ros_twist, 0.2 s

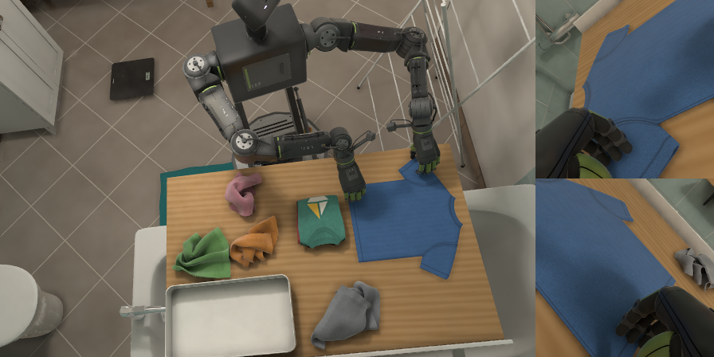R 520 172 877, 0 0 -100, 99 10 0, 29, tips 15 25 124, 21 69 126, 4 69 125, -12 70 122, -27 72 109. L 497 408 870, 0 0 -100, -100 0 0, 40, tips 15 -19 124, 21 -75 126, 4 -74 125, -12 -75 122, -27 -77 109. Base. Camera 965 -112 2248, -39 1 -92, 28 95 -11

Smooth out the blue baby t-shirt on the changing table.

right_twist: {linear: {x: 0.001, y: -0.001, z: -0.014}, angular: {x: 0.00, y: 0.00, z: 0.00}}
right_gripper: {position: 0.029}
right_thumb: {thumb_x: 0.000, thumb_y: 0.000, thumb_z: 0.000}
right_index: {index_x: 0.000, index_y: 0.000, index_z: 0.000}
right_middle: {middle_x: 0.000, middle_y: 0.000, middle_z: 0.000}
right_ring: {ring_x: 0.000, ring_y: 0.000, ring_z: 0.000}
right_little: {little_x: 0.000, little_y: 0.000, little_z: 0.000}
left_twist: {linear: {x: 0.000, y: 0.000, z: -0.012}, angular: {x: 0.00, y: 0.00, z: 0.00}}
left_gripper: {position: 0.040}
left_thumb: {thumb_x: 0.000, thumb_y: 0.000, thumb_z: 0.000}
left_index: {index_x: 0.000, index_y: 0.000, index_z: 0.000}
left_middle: {middle_x: 0.000, middle_y: 0.000, middle_z: 0.000}
left_ring: {ring_x: 0.000, ring_y: 0.000, ring_z: 0.000}
left_little: {little_x: 0.000, little_y: 0.000, little_z: 0.000}
cmd_vel: {linear: {x: 0.000, y: 0.000}, angular: {z: 0.00}}
